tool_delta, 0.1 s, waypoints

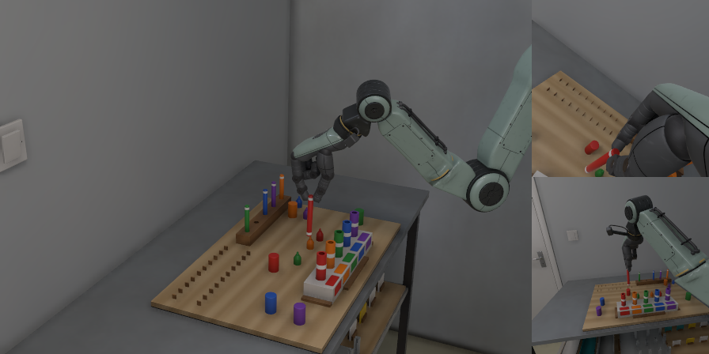R 104 659 1451, -1 100 0, -91 -1 42, 0, tips 19 42 148, 22 67 150, 8 54 76, -14 52 67. Base. Camera 899, 0 39 92, 100 0 0

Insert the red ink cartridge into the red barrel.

R514483494501500500500t501511496i502488496m500500500r500500500 B500500500
